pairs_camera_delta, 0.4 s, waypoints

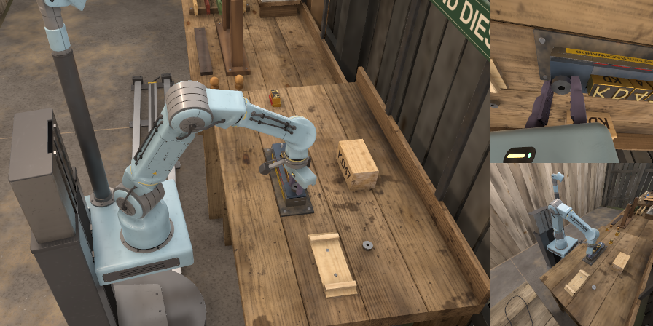R 141 60 1420, 0 73 69, -49 -60 64, 26. Base. Camera 1084, 0 -73 -68

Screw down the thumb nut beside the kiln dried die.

position x=+11 y=+0 z=+0 rotation rx=-0.1 ry=+37.6 rz=+35.1 grip=-26
